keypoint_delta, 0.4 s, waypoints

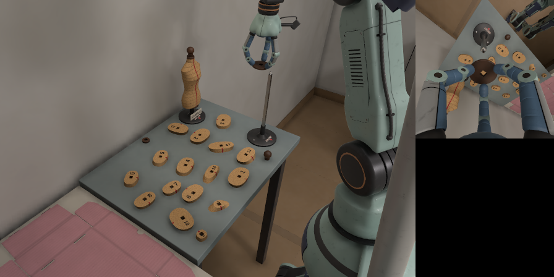R 173 446 973, -2 100 -1, -42 -2 -91, 40, tips 0 -29 145, 24 12 146, -25 12 147. Base. Camera 1576, 1 61 79, 100 -1 0

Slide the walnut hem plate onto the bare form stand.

R515504502496500484509500511t500509497i483492493m518492493
